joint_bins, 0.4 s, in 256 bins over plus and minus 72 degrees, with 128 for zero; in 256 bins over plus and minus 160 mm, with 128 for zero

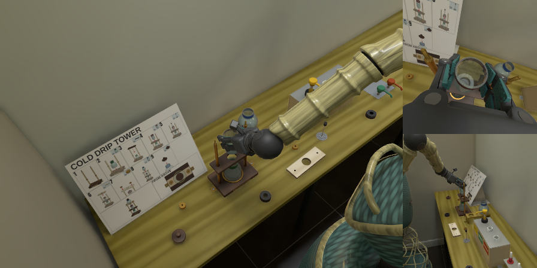R joints 143 15 59 130 66 56 112, 616 115 1008, 75 19 -64, 25 -97 0, 53. Torso joints 482. Camera -28 366 1885, 62 -14 -77, -35 -93 -10

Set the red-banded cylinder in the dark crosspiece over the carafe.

122 125 126 130 118 131 137 102 128
